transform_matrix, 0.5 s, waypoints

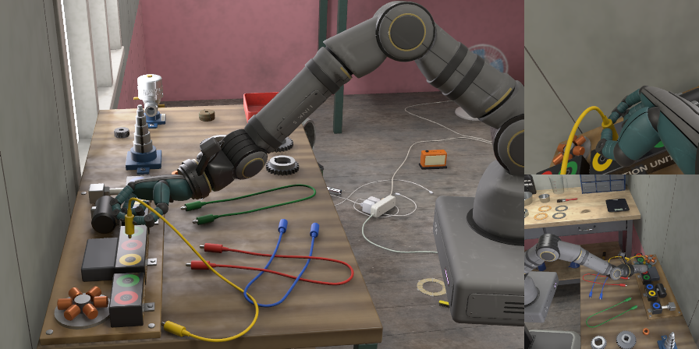R 665 190 92, 30 88 -38, 95 -32 0, 4, tips 14 27 90, 16 49 91, 5 38 53. Camera 371 1163 645, 9 -90 -43, -100 -9 0
matrix: 0.117 0.948 0.296 0.665 0.363 -0.319 0.876 0.190 0.924 0.005 -0.381 0.092; gripper: 0.004; thumb: 0.014 0.027 0.090; index: 0.016 0.049 0.091; middle: 0.005 0.038 0.053

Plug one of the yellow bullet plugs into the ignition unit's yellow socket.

matrix: 0.117 0.948 0.296 0.656 0.363 -0.318 0.876 0.215 0.924 0.005 -0.381 0.077; gripper: 0.000; thumb: 0.016 0.037 0.085; index: 0.017 0.039 0.086
